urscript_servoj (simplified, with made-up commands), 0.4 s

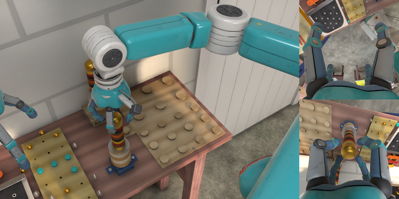R joints 91 18 -62 71 86 -100 35, 487 4 203, 0 0 -100, 82 57 0, 50, tips 0 -32 123, 32 0 123, 0 32 123, -32 0 123. L joints 118 58 -93 75 -60 98 -50, 508 249 373, 0 0 -100, 0 -100 0, 126, tips 0 73 123, 73 0 123, 0 -73 123, -73 0 123. Torso joints 437. Camera 109 336 819, 42 -52 -74, -79 -61 -2
right: servoj([1.5915, 0.3220, -1.0761, 1.2344, 1.5025, -1.7496, 0.6083])
right: rq_move(153)
right: set_thumb([0.000, -0.032, 0.123])
right: set_index([0.032, 0.000, 0.123])
right: set_middle([0.000, 0.032, 0.123])
right: set_ring([-0.032, 0.000, 0.123])
left: servoj([2.0662, 1.0106, -1.6308, 1.3080, -1.0406, 1.7132, -0.8720])
left: rq_move(0)
left: set_thumb([0.000, 0.073, 0.123])
left: set_index([0.073, 0.000, 0.123])
left: set_middle([0.000, -0.073, 0.123])
left: set_ring([-0.073, 0.000, 0.123])
set_torso([0.437])

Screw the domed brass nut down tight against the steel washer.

right: servoj([1.5979, 0.3262, -1.0830, 1.2302, 1.5176, -1.7430, -0.3000])
right: set_thumb([0.000, -0.031, 0.123])
right: set_index([0.031, 0.000, 0.124])
right: set_middle([0.000, 0.031, 0.123])
left: servoj([2.0684, 1.0087, -1.6311, 1.3017, -1.0395, 1.7160, -0.8751])
set_torso([0.436])
